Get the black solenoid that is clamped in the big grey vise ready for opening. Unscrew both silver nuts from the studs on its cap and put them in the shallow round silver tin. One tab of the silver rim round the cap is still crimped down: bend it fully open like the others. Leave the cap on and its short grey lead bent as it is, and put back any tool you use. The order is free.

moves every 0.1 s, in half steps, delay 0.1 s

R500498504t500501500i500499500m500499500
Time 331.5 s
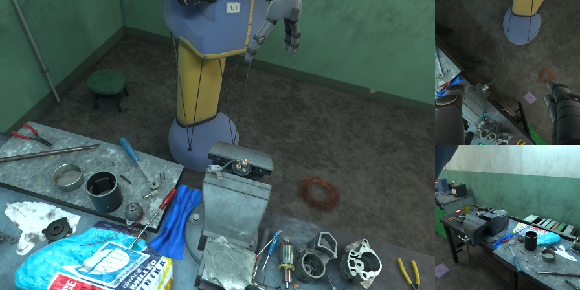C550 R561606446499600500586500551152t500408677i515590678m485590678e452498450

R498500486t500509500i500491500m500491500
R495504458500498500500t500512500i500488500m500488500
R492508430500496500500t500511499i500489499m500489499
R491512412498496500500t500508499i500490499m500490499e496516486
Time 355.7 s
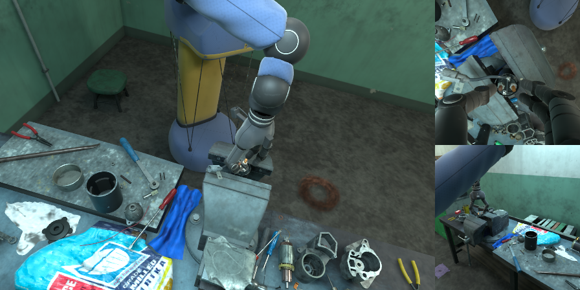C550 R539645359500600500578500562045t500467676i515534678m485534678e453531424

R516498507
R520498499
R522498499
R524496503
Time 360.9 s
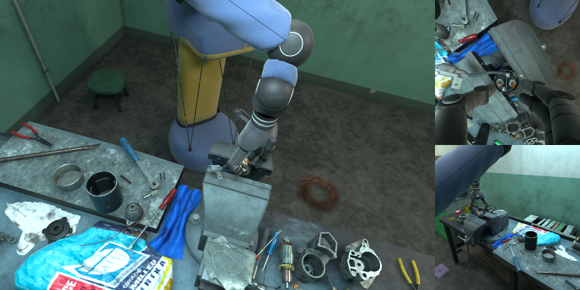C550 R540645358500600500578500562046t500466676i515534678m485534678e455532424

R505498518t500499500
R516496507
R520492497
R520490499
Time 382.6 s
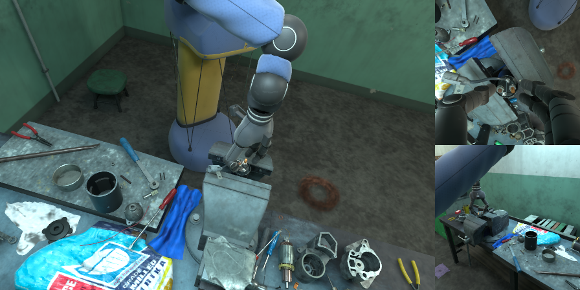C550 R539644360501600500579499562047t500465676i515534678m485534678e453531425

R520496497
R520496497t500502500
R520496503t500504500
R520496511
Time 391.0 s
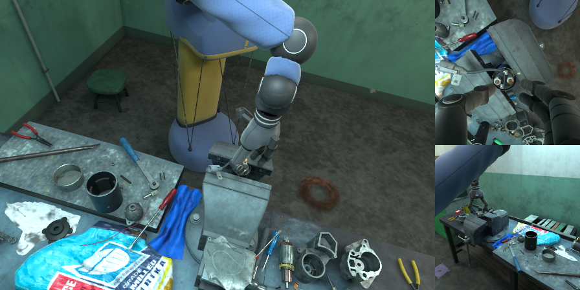C550 R541644358500600500578500562047t500465677i515534678m485534678e457531424

R499492522
R518496509
R522498497e524498493
R520498497
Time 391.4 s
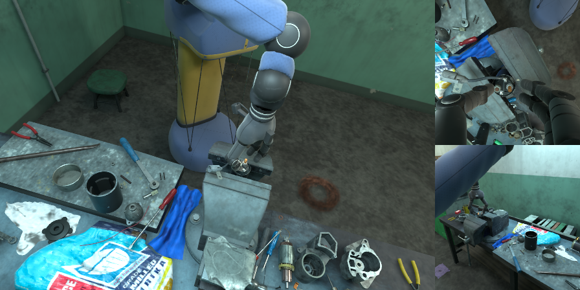C550 R541644360500600500578500562050t500462677i515534678m485534678e454531425

R520496503t500503499
R518496511
R518494515t500505499
R513496520
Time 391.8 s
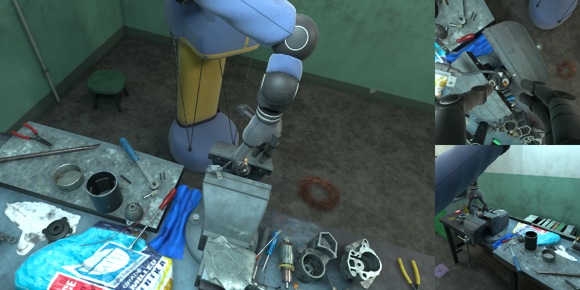C550 R544644360500600500578500562052t500460677i515534678m485534678e457530424

R511496524t500508499
R511496518t500508499
R514496500
R497498476t500499500
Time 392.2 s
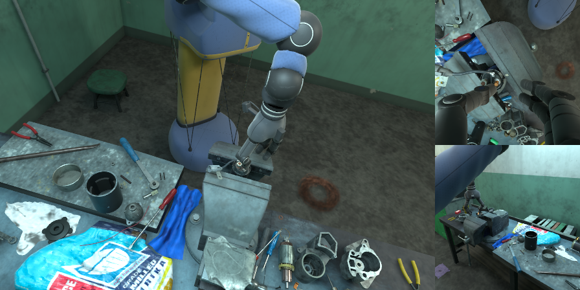C550 R547643363500600500578500563045t500466676i515534678m485534678e458530424

R475500463t500499500
R457500483t500498500e476506503
R452496510t500498500
R473492525
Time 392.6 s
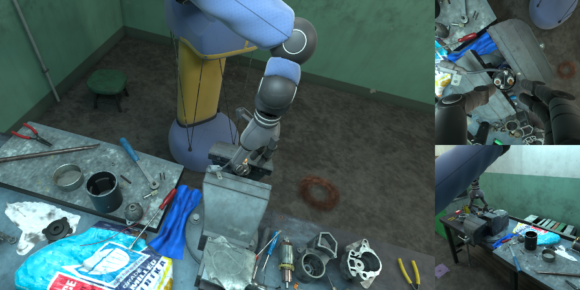C550 R541644358500600500578500562046t500465676i515534678m485534678e457530424

R499494522
R516496509
R520498497
R522498497t500502500
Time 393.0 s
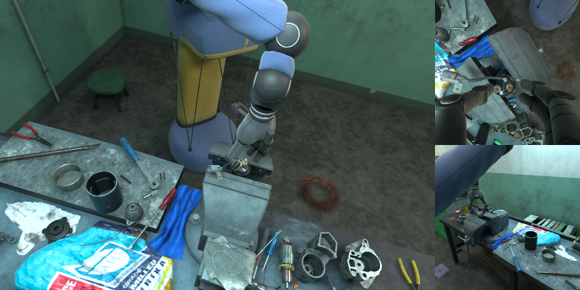C550 R541643360500600500578500562050t500462676i515534678m485534678e454530425

R520496503
R520494511t500504500
R518496515
R515496521t500506499
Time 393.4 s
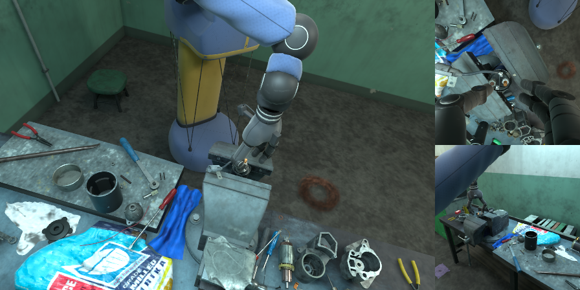C550 R544644360500600500578500562052t500459677i515534678m485534678e457530424

R511496524t500508499
R513496518t500509499
R514496500t500503500
R497498476t500499500e516504495
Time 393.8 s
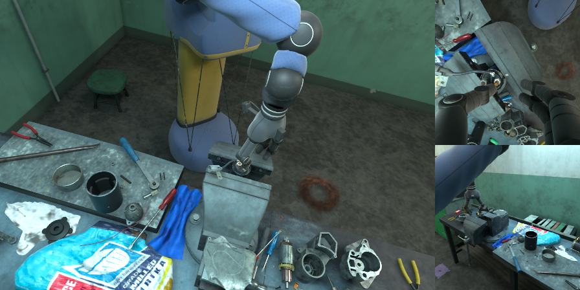C550 R548643363500600500578500563046t500466677i515534678m485534678e458530424

R475500463
R457498483t500498500
R452496510t500498500
R471494525
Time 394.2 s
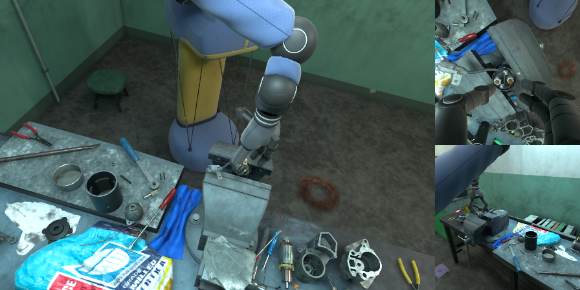C550 R541644358500600500578500562047t500465677i515534678m485534678e457530424

R499494522
R518496509
R522498497
R522498497
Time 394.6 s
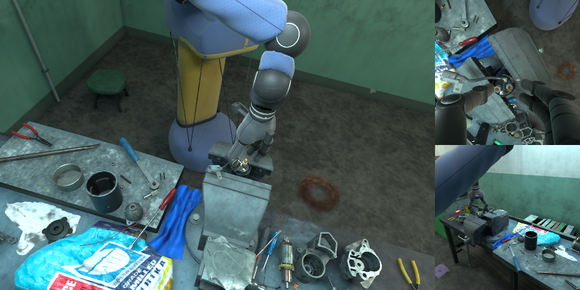C550 R541643361500600500578500562050t500461677i515534678m485534678e454530425

R520496503
R518494511t500504499
R518494515e512498498
R515496521t500507499
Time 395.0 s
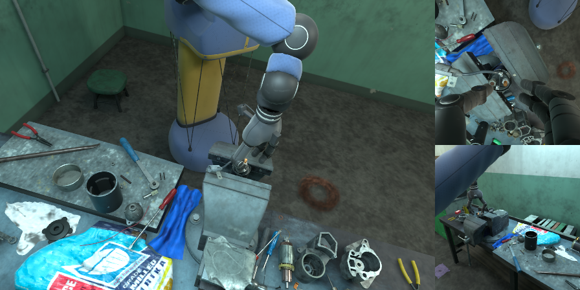C550 R544643360500600500578500562053t500459677i515534678m485534678e457530424

R513496524t500508499
R513496518t500509499
R514494502
R497498478t500499500
